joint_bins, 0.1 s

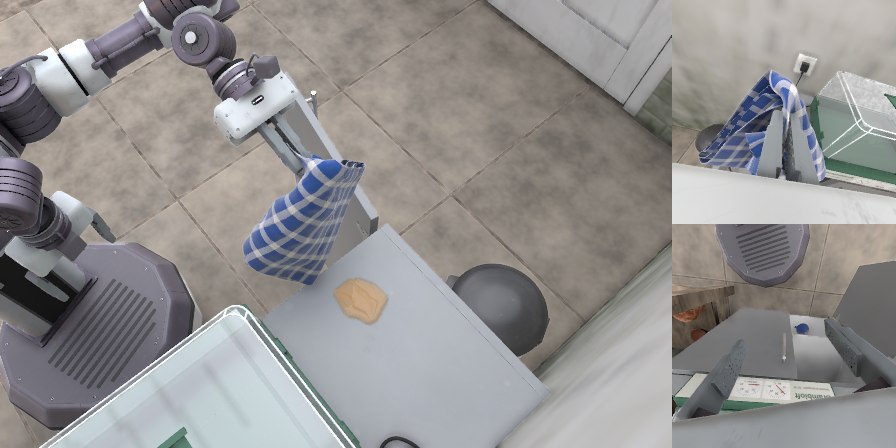R joints 134 2 -87 119 -69 40 -144, 304 52 918, 0 0 -100, 0 100 0, 104. L joints 97 67 -48 118 -73 -12 -59, 584 295 1079, 89 -30 -35, -32 -95 0, 6. Torso joints 498. Camera 834 -43 1757, -23 38 -90, 87 50 -1

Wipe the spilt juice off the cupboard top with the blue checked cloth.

128 128 128 128 128 128 128 255 129 115 124 110 132 122 118 13 128
